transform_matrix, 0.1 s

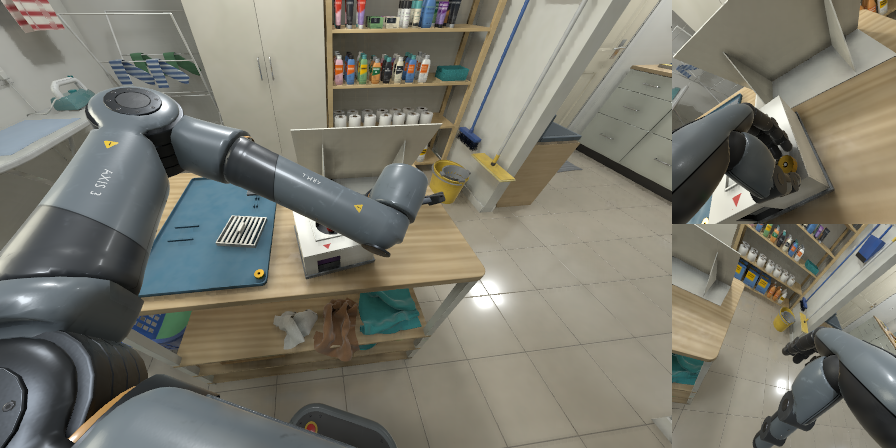R 381 -419 372, 1 0 -100, 100 0 1, 96, tips 17 -13 122, 29 106 123, 6 107 125, -18 107 121. L 512 41 109, 1 -2 -100, -81 -59 1, 28, tips 17 -24 123, 26 -69 125, 6 -69 125, -13 -40 66. Base. Head 15 45. Camera 129 20 512, 68 18 -71, 25 -97 0
right matrix: -0.005 1.000 0.009 0.381 1.000 0.005 -0.001 -0.419 -0.001 0.009 -1.000 0.372; gripper: 0.096; thumb: 0.017 -0.013 0.122; index: 0.029 0.106 0.123; middle: 0.006 0.107 0.125; ring: -0.018 0.107 0.121
left matrix: 0.586 -0.810 0.005 0.512 -0.810 -0.586 -0.020 0.041 0.019 0.008 -1.000 0.109; gripper: 0.028; thumb: 0.017 -0.024 0.123; index: 0.026 -0.069 0.125; middle: 0.006 -0.069 0.125; ring: -0.013 -0.040 0.066
base: 0.000 0.000 0.000
head: 0.254 0.790

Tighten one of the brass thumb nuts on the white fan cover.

right matrix: -0.005 1.000 0.009 0.381 1.000 0.005 0.000 -0.419 0.000 0.009 -1.000 0.371; index: 0.029 0.106 0.124
left matrix: 0.843 -0.539 -0.003 0.511 -0.539 -0.843 -0.005 0.040 0.000 0.006 -1.000 0.108; gripper: 0.025; thumb: 0.017 -0.023 0.124; index: 0.026 -0.065 0.125; middle: 0.006 -0.065 0.125; ring: -0.013 -0.040 0.067
